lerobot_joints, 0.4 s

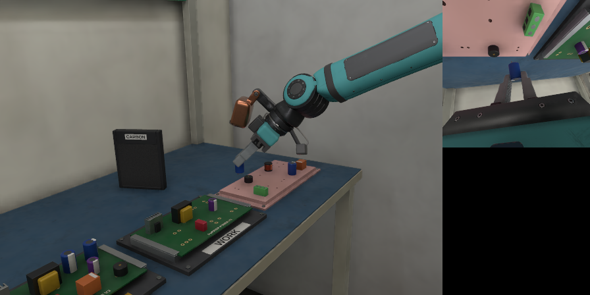R joints 11 -4 119 32 25 -43, 727 -74 88, 70 10 -70, -14 99 0, 21. Camera 420 795 391, 36 -89 -28, -93 -37 -4
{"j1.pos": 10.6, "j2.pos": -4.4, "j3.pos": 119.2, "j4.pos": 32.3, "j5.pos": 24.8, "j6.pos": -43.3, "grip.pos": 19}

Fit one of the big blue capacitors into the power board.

{"j1.pos": 1.8, "j2.pos": -4.4, "j3.pos": 119.2, "j4.pos": -11.3, "j5.pos": 19.7, "j6.pos": 14.1, "grip.pos": 13}
